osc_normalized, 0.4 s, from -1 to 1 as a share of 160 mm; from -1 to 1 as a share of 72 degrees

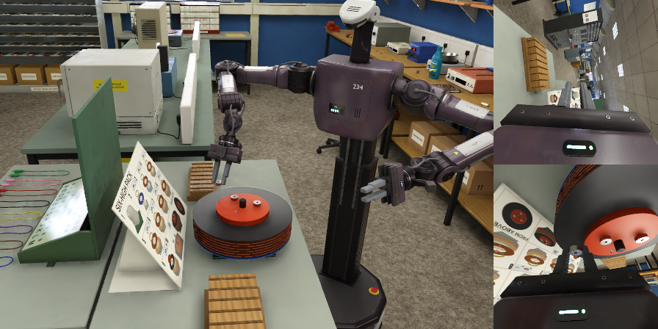R 540 -291 1004, 56 11 -82, -18 98 0, 25. L 597 228 1142, 89 -44 -7, -6 -26 96, 16. Base. Camera 1569 449 1680, -77 -47 -44, -53 85 2

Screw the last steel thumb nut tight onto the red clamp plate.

[0.187, 0.493, 0.066, -0.006, 0.002, 0.109, 0.99, 0.000, 0.002, 0.000, 0.000, 0.000, 0.000, 0.72, 0.000, 0.000, 0.000]
